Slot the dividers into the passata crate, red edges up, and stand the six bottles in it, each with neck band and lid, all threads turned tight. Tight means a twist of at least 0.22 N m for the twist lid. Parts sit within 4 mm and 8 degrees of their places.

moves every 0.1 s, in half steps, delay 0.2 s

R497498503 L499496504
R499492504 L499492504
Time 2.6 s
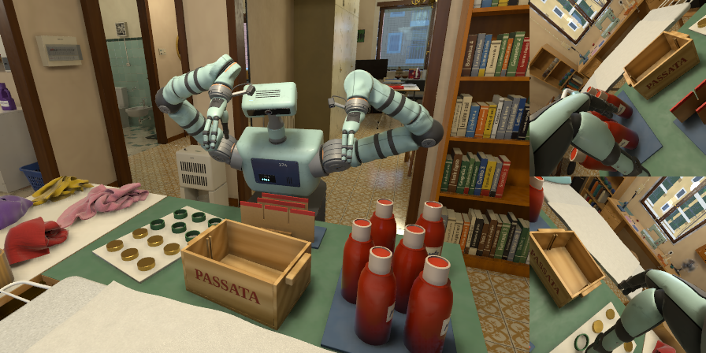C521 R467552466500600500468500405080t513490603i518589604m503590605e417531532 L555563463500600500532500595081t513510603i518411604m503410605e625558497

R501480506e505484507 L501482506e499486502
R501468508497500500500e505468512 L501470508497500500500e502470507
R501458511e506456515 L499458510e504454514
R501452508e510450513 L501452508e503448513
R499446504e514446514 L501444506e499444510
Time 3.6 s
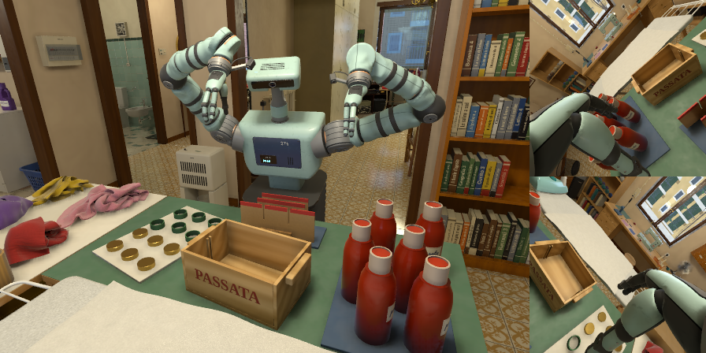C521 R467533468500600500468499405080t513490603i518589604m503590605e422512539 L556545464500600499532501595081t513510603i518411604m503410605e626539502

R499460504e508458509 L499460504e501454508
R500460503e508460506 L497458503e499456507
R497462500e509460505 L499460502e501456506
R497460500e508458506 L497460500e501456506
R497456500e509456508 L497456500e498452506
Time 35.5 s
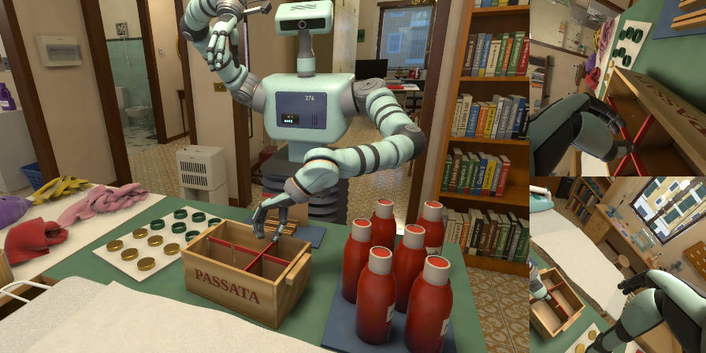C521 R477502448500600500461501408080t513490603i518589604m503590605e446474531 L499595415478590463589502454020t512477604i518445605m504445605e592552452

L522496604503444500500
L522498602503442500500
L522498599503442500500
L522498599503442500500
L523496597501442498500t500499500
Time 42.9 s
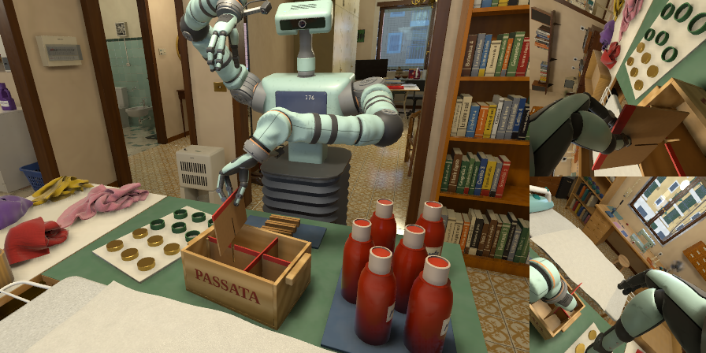C521 R477502448500600500461500408080t513490603i518589604m503590605e446474531 L478577422493591460598500482000t512469605i518458605m504455605e574542452

hold
hold
L500496503
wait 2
L499500504499492504500
L499506504495484509500
L499508504494480510500
L501508506494482510500
L502510504
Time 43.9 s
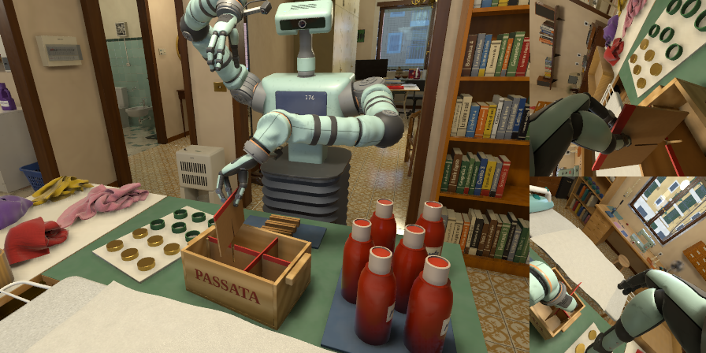C521 R477502448500600500461501408080t513490603i518589604m503590605e446474531 L478578422492590458599503488000t512468605i518458605m504455605e575543452

L503514503499502502500t503493498m500502499
L504512501500510500500
L504506501500516500500
L506506502500518500500
L507508501500516500500
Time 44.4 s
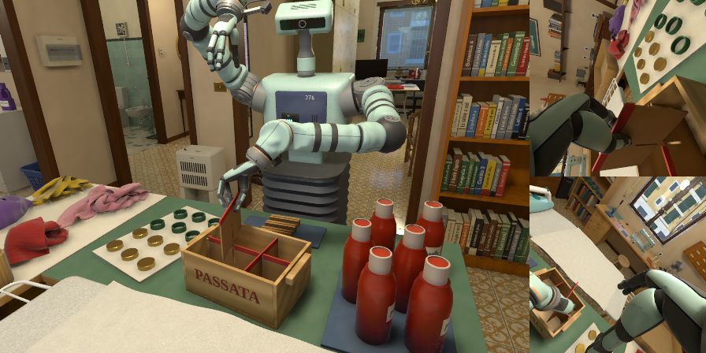C521 R477502448500600500461501408080t513490603i518589604m503590605e446474531 L478582422490589456599508493000t513469605i518458606m504455605e577547452

L506510499502514501500
L504512501502512501500
L502506501499508502500
L500500503
hold
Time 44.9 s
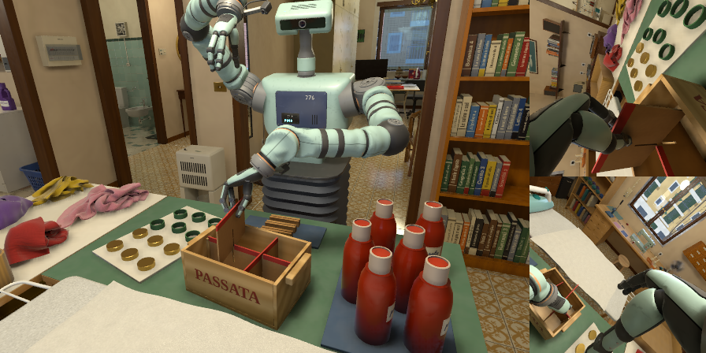C521 R477502448500600500461501408080t513490603i518589604m503590605e446474531 L479585422483589458597508478000t513469605i518457606m504455605e579549452

hold
L503506503501508498500
L504514501500516497500
L506518499500518497500
L506520499500518497500
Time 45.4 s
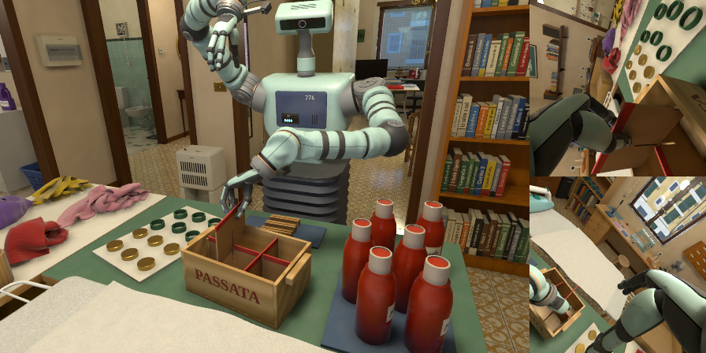C521 R477502448500600500461500408080t513490603i518589604m503590605e446474531 L479586422482589459596508474000t513468605i518457606m504455605e579550452

L504522501500518500500
L503522503500514500500
L503522503
L503520503500502500500
L503526503
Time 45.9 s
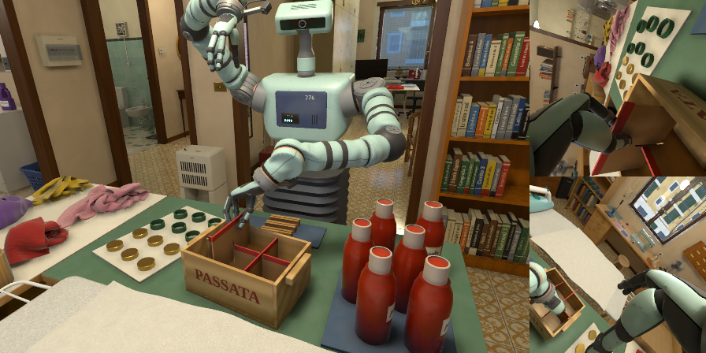C521 R477502448500600500461501408080t513490603i518589604m503590605e446474531 L480593421476589462591507459000t513468605i518457606m504455604e578554454

L500532503
L500538503
L502540501t501493498i500502499
L500532503
L500522503
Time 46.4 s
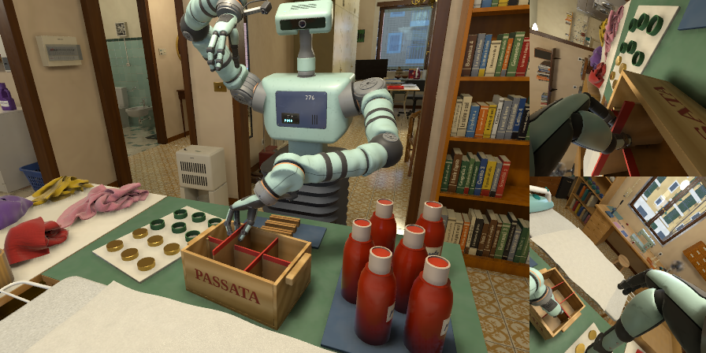C521 R477502448500600500461500408080t513490603i518589604m503590605e446474531 L480602421476590462591507458000t513468605i518457606m504455604e577559455

L502510504
hold
hold
L502498501
Lt501495498
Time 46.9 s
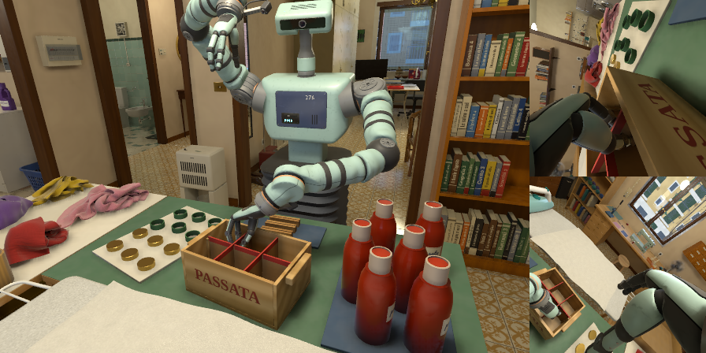C521 R477502448500600500461500408080t513490603i518589604m503590605e446474531 L480608422476589462591507458000t512468605i518458605m504455604e576562457

Lt500498500i500501500m500501500
L502496501t500501500i500499500m500499500
Lt500501500i500498501m500498500
Lt500501500i500497501m500497500
L500496503t500502500i500496501m500497500
L500492503t501505499i500492500m500494500
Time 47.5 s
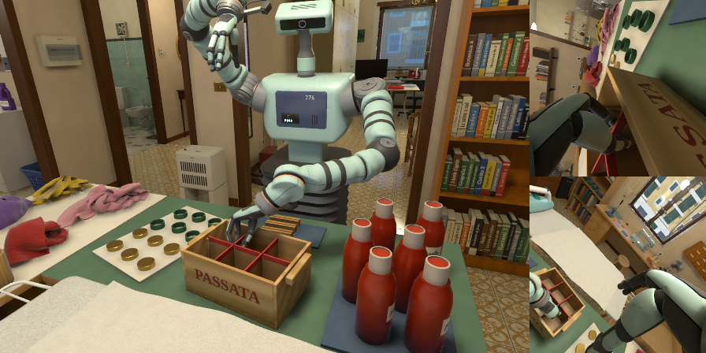C521 R477502448500600500461501408080t513490603i518589604m503590605e446474531 L480608421476589462591507458002t512470605i518458606m504454604e576562457

L500474503t501510499i500484500m500489500
L500452503t501514500i500483500m500484501
L503426503500498500500t500517500i500481499m500482501
L509410502501492498500t500518500i500482499m500481501
L521418497507478495500t500518500i500482499m500481500e522442480
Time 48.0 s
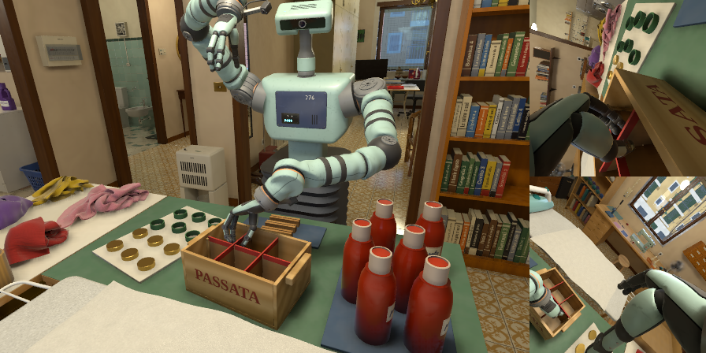C521 R477502448500600500461501408080t513490603i518589604m503590605e446474531 L480602421476589462591507458024t513479604i518444606m504443605e577559456

L538434492512460495500t500517500i500483500m500483500
L553452487519442495500t500510500m500491500
L564466483524430496500
L569474482524424499500
L571474484524424502500
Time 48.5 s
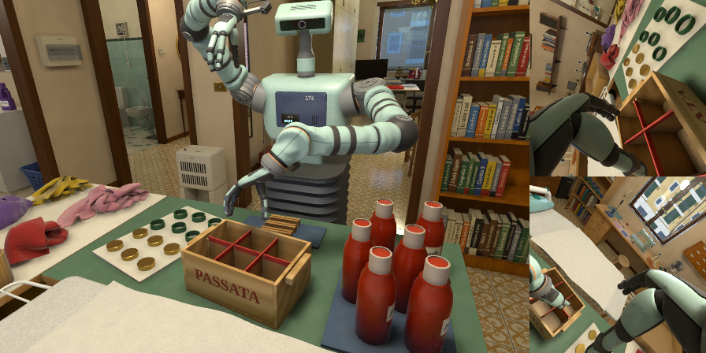C521 R477502448500600500461501408080t513490603i518589604m503590605e446475531 L488584419490593465599506487076t512505605i518417606m504416606e585545450

L572474482525424505500
L571474481524424509500
L572474482521424512500
L572474482520424514500
L574474483517424517500
